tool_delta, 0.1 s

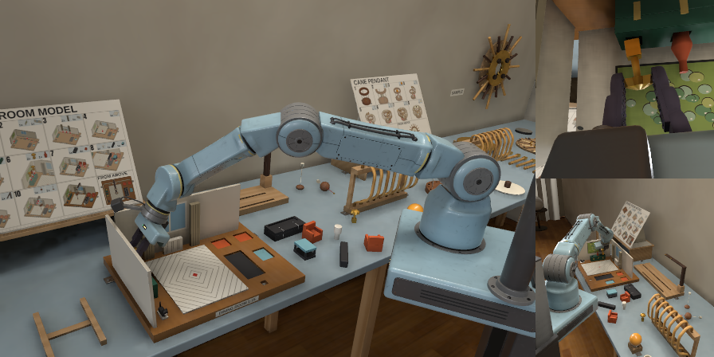R -289 619 946, -49 84 -24, 59 12 -80, 25. Base. Camera 702, 3 40 92, 100 -7 0

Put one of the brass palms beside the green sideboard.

R499502503500500500475 B500500500
